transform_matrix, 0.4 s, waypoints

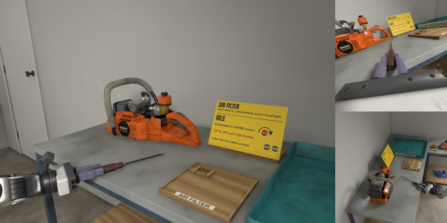R 683 -115 18, 100 1 -1, 1 -100 0, 24. Base. Camera 554 -807 364, 47 85 -24, 87 -49 -4
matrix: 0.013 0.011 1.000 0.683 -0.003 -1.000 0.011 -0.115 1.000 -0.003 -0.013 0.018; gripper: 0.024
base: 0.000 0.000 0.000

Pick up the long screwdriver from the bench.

matrix: 0.012 0.011 1.000 0.683 -0.003 -1.000 0.011 -0.116 1.000 -0.003 -0.012 0.025; gripper: 0.012
